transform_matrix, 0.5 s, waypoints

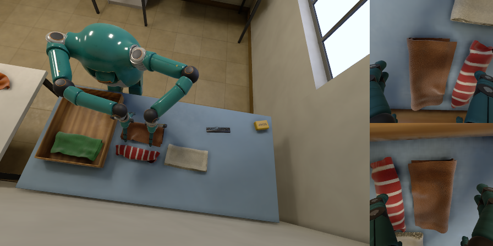R 425 212 91, -1 0 -100, -100 -2 1, 126, tips 0 -92 135, 12 90 136, -12 91 136. L 429 366 91, 1 -1 -100, 100 0 1, 126, tips 0 92 135, 12 -90 136, -12 -90 136. Base. Camera 766 507 1117, -38 4 -92, -13 99 10
right matrix: 0.015 -1.000 -0.009 0.425 -1.000 -0.015 -0.002 0.212 0.002 0.009 -1.000 0.091; gripper: 0.126; thumb: 0.000 -0.092 0.135; index: 0.012 0.090 0.136; middle: -0.012 0.091 0.136
left matrix: -0.002 1.000 0.007 0.429 1.000 0.002 -0.008 0.366 -0.008 0.007 -1.000 0.091; gripper: 0.126; thumb: 0.000 0.092 0.135; index: 0.012 -0.090 0.136; middle: -0.012 -0.090 0.136
base: 0.000 0.000 0.000

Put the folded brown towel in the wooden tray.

right matrix: 0.015 -1.000 -0.009 0.423 -1.000 -0.015 -0.001 0.210 0.001 0.009 -1.000 0.039; thumb: 0.000 -0.086 0.139; index: 0.012 0.087 0.139; middle: -0.012 0.085 0.139
left matrix: -0.002 1.000 0.007 0.430 1.000 0.002 -0.007 0.365 -0.007 0.007 -1.000 0.038; thumb: 0.000 0.086 0.138; index: 0.012 -0.087 0.138; middle: -0.012 -0.086 0.138
